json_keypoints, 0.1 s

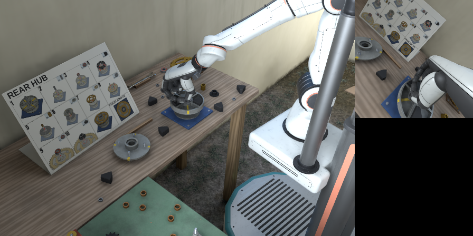R 436 333 73, -1 2 -100, 91 41 0, 0, tips 25 57 152, 27 77 154, 9 60 98, -14 57 87, -30 56 79. Base. Camera -482 1052 957, 61 -47 -64, -62 -78 -1
{"arm": {"points": [437.9, 330.3, 193.2, 427.1, 329.0, 73.2, 445.3, 337.2, 73.2], "thumb": [24.6, 56.5, 152.3], "index": [26.6, 76.6, 154.0], "middle": [9.4, 60.3, 97.6], "ring": [-13.6, 57.4, 87.0], "little": [-29.9, 56.2, 79.1]}, "base": [0.0, 0.0, 0.000]}

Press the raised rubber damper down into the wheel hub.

{"arm": {"points": [431.8, 355.7, 198.1, 416.0, 348.0, 78.2, 447.6, 361.2, 78.0], "thumb": [24.3, 40.9, 154.9], "index": [23.9, 92.2, 156.3], "middle": [8.4, 61.7, 104.1], "ring": [-13.7, 57.1, 93.4], "little": [-29.8, 56.2, 80.9]}, "base": [-0.2, 0.0, 0.000]}
